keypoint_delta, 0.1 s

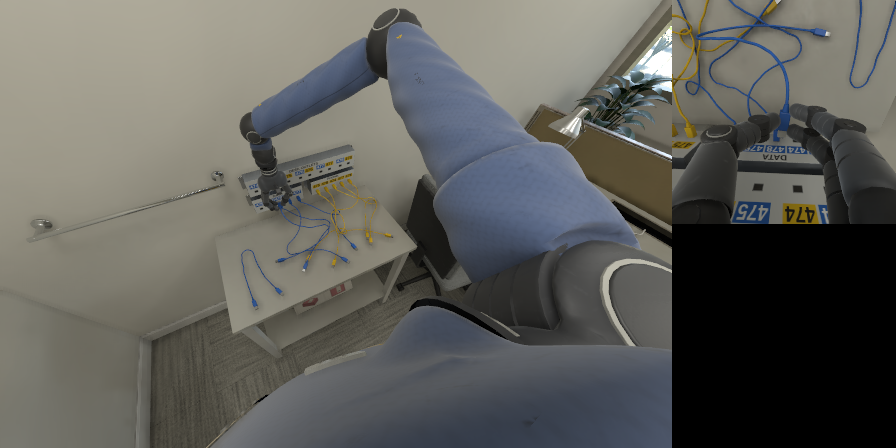R -246 704 677, -1 100 5, -91 2 -42, 9, tips 0 -16 176, 15 16 178, -15 15 178. Base. Head -27 51. Camera 920, 0 78 62, 100 0 0

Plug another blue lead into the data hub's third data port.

R450534487490499498508499503t500514494i500487495m500488495 B500500500
